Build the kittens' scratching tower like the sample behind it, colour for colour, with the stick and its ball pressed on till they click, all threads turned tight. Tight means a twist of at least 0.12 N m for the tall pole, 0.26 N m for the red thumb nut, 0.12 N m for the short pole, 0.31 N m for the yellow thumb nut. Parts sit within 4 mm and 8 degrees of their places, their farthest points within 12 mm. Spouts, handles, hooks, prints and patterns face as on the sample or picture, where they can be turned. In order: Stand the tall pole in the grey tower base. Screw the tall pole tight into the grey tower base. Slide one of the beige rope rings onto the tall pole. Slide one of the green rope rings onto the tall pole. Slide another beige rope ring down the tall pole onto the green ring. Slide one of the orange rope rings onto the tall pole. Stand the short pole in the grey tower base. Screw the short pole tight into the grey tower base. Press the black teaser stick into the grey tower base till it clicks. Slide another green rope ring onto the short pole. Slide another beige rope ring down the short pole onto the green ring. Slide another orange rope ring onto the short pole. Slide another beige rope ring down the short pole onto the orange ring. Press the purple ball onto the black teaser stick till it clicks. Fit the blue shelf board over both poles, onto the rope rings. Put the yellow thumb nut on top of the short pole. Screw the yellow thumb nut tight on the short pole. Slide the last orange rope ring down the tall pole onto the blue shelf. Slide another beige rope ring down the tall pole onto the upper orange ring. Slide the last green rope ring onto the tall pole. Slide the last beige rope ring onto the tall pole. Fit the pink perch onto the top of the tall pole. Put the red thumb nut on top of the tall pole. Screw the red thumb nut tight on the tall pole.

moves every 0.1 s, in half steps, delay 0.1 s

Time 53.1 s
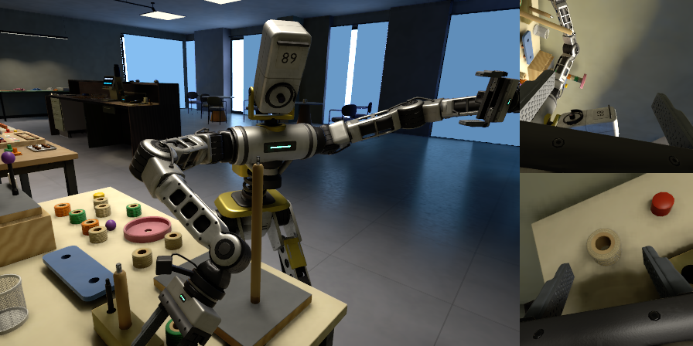C515 R454607350440568458442499582078e441541422 L631504453408498460507401488110e630521523

R490520482495502504500
R495508492
hold
hold
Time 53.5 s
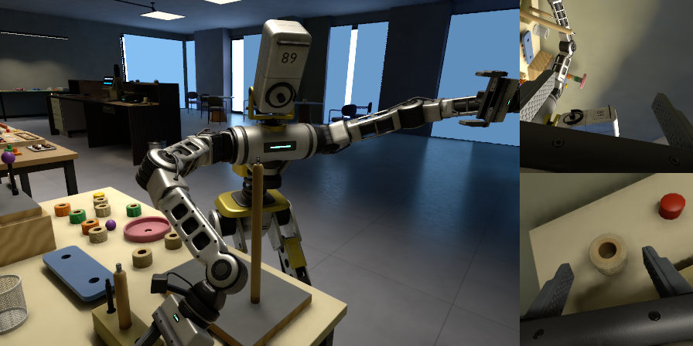C515 R452611347437565457443500582078e445546421 L631504453408498460507401488110e630521523

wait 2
R495510497
R486520491
R478536486499500502500
R474544481
